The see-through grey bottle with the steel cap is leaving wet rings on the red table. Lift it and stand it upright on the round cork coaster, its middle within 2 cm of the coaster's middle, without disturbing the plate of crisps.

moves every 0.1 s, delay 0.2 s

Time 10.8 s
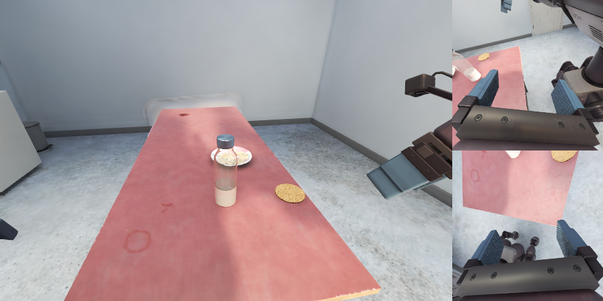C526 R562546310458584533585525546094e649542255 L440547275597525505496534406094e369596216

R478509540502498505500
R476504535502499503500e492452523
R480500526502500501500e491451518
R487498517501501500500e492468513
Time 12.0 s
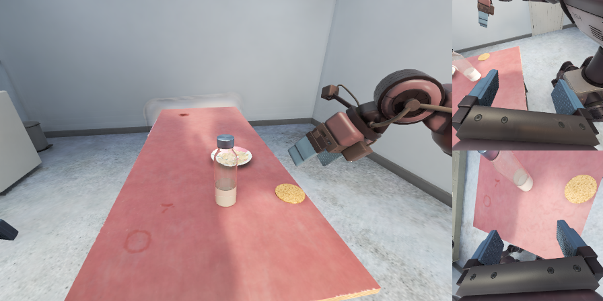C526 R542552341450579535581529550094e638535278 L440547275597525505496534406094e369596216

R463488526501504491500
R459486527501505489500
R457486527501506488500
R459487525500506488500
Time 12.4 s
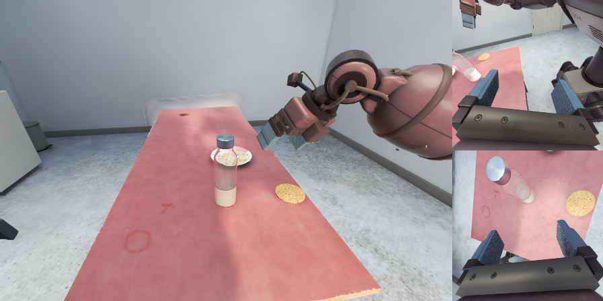C526 R528547351460583538586520546094e622541298 L440547275597525505496534406094e369596216

R461489523500506488500
R467492519500505490500
R473495516501503493500
R481499512501502497500
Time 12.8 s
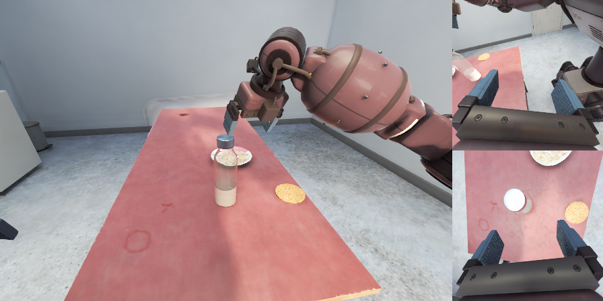C526 R511542362479589541592504539094e598538315 L440547275597525505496534406094e369596216

R487501509500501499500
R493502505
R497501502
hold
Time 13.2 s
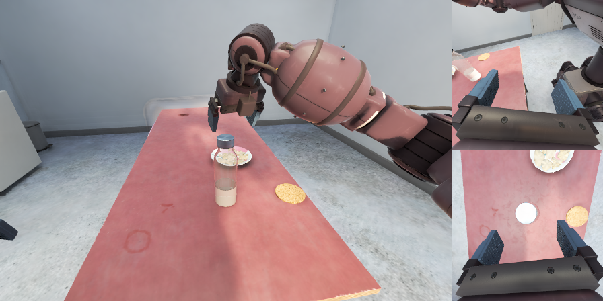C526 R503541367484590541593500537094e586535320 L440547275597525505496534406094e369596216

hold
R498509505
R496518510
R495528514
R494530516
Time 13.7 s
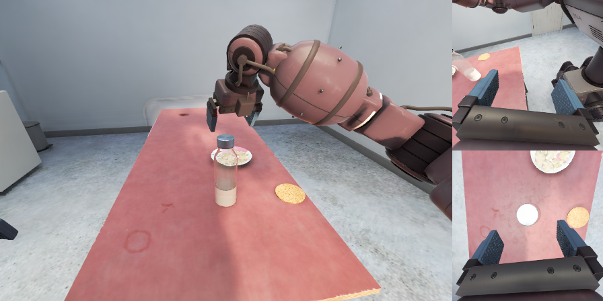C526 R502542368484589542593500537094e585536320 L440547275597525505496534406094e369596217

R494528515
R495524513
R497518509
R498512505
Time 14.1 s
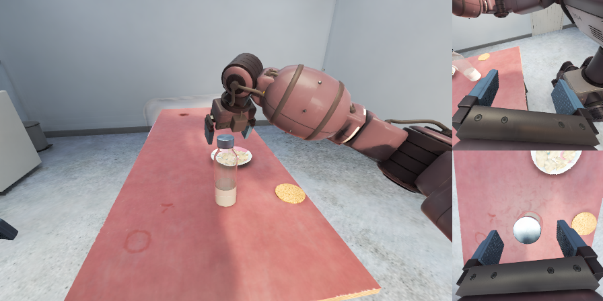C526 R500554374484590541593500537094e582541320 L440547275597525505496534406094e369596217

R499506503
hold
hold
hold
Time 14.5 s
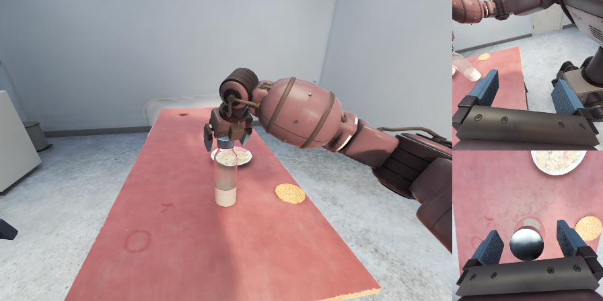C526 R499560376484590541593500537094e581544320 L440547275597525505496534406094e369596217

R500500500500500500460
R500500500500500500460
R500500500500500500460
hold
R500500500500500500460
R500500500500500500463
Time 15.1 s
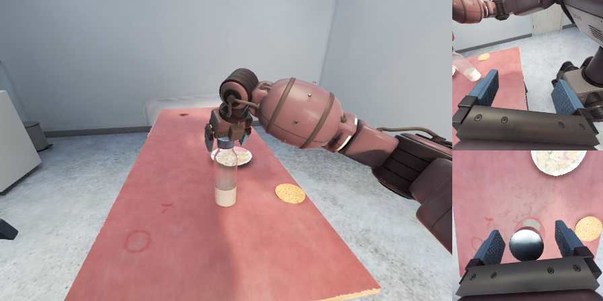C526 R499560376484590541593500537082e581544320 L440547275597525505496534406094e369596216

hold
hold
R500497500
R500491500
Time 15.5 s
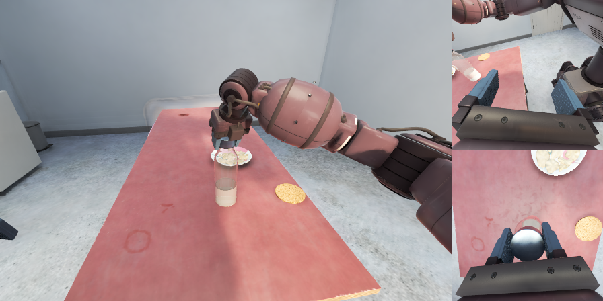C526 R499560376484590541593500537048e581544320 L440547275597525505496534406094e369596216

R504482500500501500500
R509474501501502500500
R521473502501504500500
R535479504500506500500
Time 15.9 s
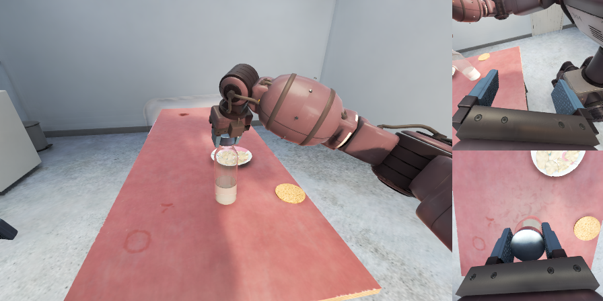C526 R500557376484590541593500536048e581542320 L440547275597525505496534406094e369596216

R547487506499508500500
R550492507500509500500
R550495507500510500500
R551497507500510500500
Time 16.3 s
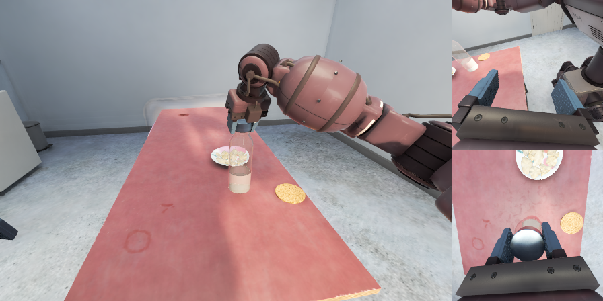C526 R513548378487590543596500529048e589538318 L440547275597525505496534406094e369596216

R552499507500509500500
R551501507500509500500
R547503506500509500500
R542506505500508500500
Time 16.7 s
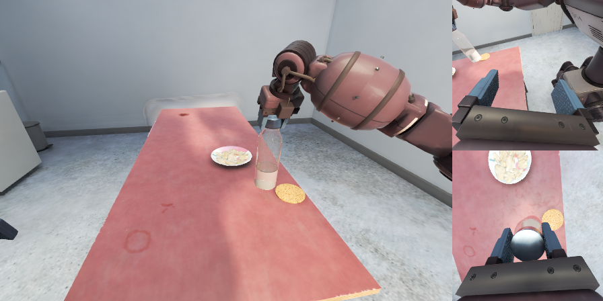C526 R534547381493589544599500515048e603537312 L440547275597525505496534406094e369596216

R533509504500505500500
R522513503500503500500
R512514502
R505512501
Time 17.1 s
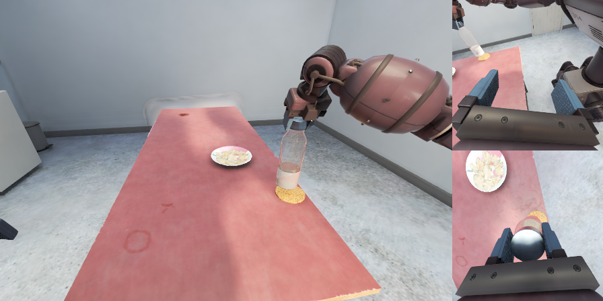C526 R552550383498589545600500504048e613536306 L440547275597525505496534406094e369596216

R501507499
R499503499
hold
hold
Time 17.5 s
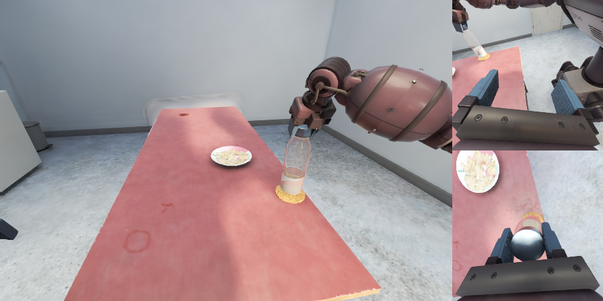C526 R555555383498589545600500503048e615538304 L440547275597525505496534406094e369596216

hold
R500500500
R500502500
R500504500
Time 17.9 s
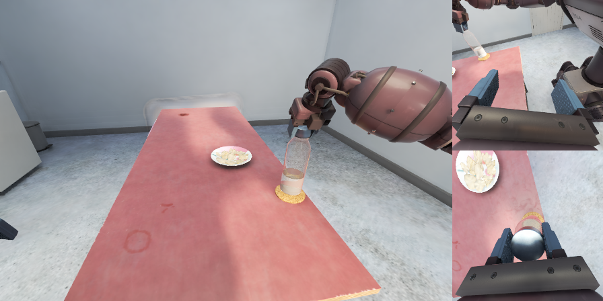C526 R555555383498589545600500503048e615538304 L440547275597525505496534406094e369596216

R500505499
R500504499
R500503500
R500502500
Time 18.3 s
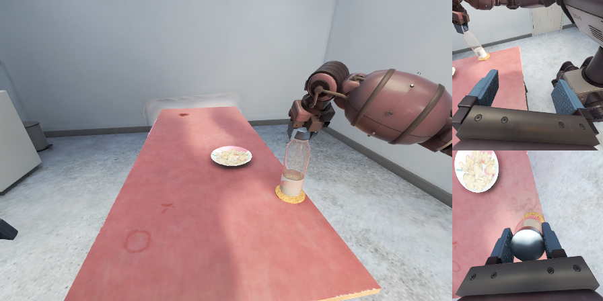C526 R555557384498589545600500503048e615539304 L440547275597525505496534406094e369596216

R499502500
R500502499
R500502500
R500499500
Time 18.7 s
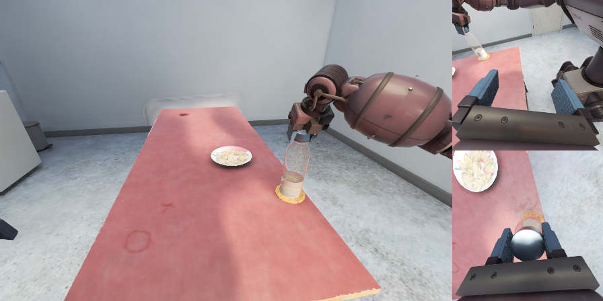C526 R555559384498589545600500503048e615540304 L440547275597525505496534406094e369596216

hold
hold
hold
hold
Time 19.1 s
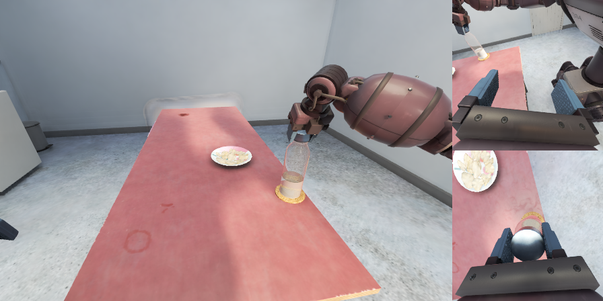C526 R555559384498589545600500503048e615540304 L440548275597525505496534406094e369596216

hold
R500500500500500500540
R500500500500500500540
R500500500500500500540
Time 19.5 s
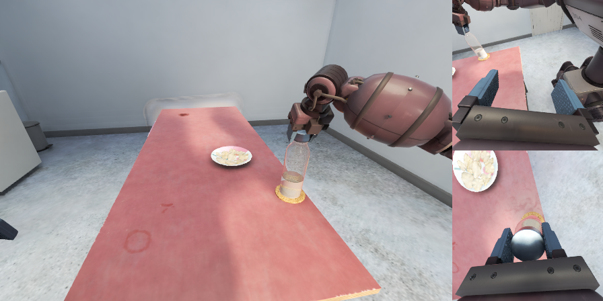C526 R555559384498589545600500503048e615540304 L440547275597525505496534406094e369596216

R500500500500500500540
R500500500500500500534
hold
hold
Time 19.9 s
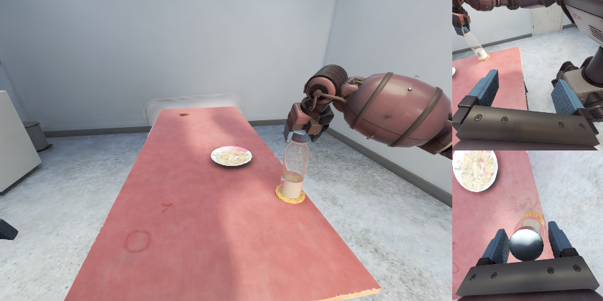C526 R555559384499589545600500503075e615540304 L440547275597525505496534406094e369596216

hold
hold
R500495497
R500489494
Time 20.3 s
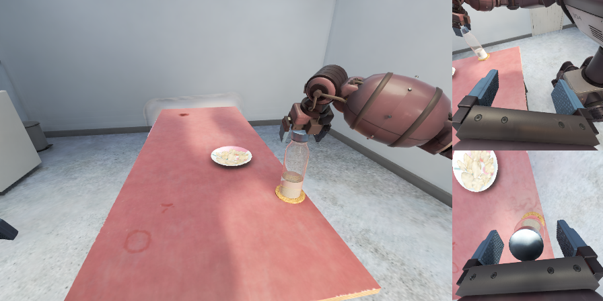C526 R555559384499589545600500503094e615540304 L440547275597525505496534406094e369596216

R501480489
R501473484
R501467479
R501464474
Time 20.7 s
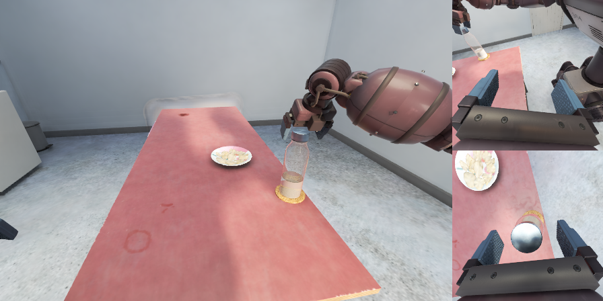C526 R555554381499589545600500503094e616538303 L440547275597525505496534406094e369596216

R501467474
R502473476
R501482481
R501487486
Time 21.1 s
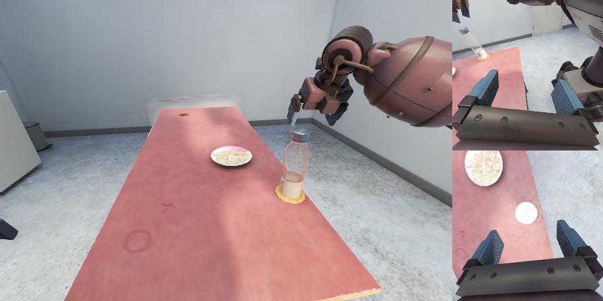C526 R556540371498589545600500503094e620532301 L440547275597525505496534406094e369596217

R500493492
hold
hold
hold
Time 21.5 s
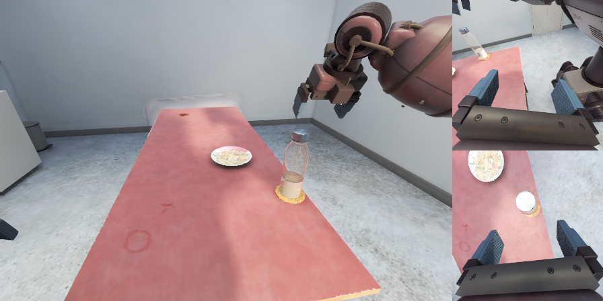C526 R556534365499589545600500503094e621529299 L440547275597525505496534406094e369596217

hold
hold
hold
hold
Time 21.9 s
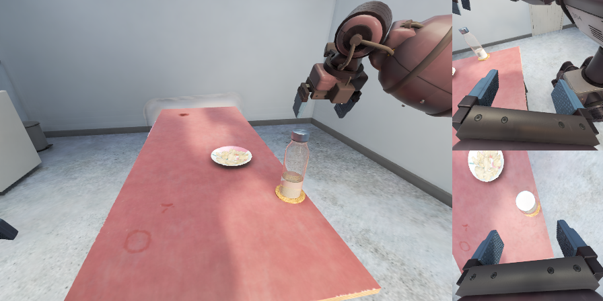C526 R556534365499589545600500503094e621529299 L440547275597525505496534406094e369596217

hold
hold
hold
hold
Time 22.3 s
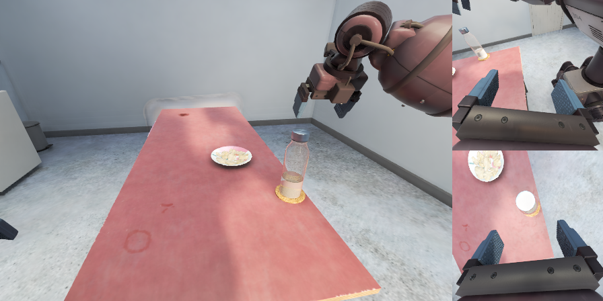C526 R556534365499589545600500503094e621529299 L440547275597525505496534406094e369596216

done
